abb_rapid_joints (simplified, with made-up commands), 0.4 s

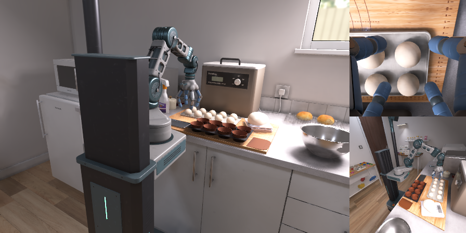R joints -45 50 25 97 0 58 -46, 583 82 933, 0 0 -100, 75 66 0, 84, tips 0 -51 158, 51 0 157, 0 51 158, -51 0 158. Torso joints 582. Base. Camera -632 -446 1281, 85 43 -31, 46 -89 2
MoveAbsJ [-44.7,49.7,25.3,96.7,0.0,58.1,-46.0], v10, fine, tool0;
g_MoveTo 83.7;
Set_thumb [0.0,-51.4,157.8];
Set_index [51.2,0.0,157.5];
Set_middle [0.0,51.3,157.7];
Set_ring [-50.9,0.0,157.7];
Set_torso [582.3];
Set_base [0.0,0.0,0.0];

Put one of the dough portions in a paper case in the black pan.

MoveAbsJ [-44.7,49.8,25.5,97.0,0.0,57.6,-46.1], v10, fine, tool0;
g_MoveTo 81.7;
Set_thumb [0.0,-49.0,157.8];
Set_index [48.9,0.0,157.5];
Set_middle [0.0,49.0,157.7];
Set_ring [-48.6,0.0,157.7];
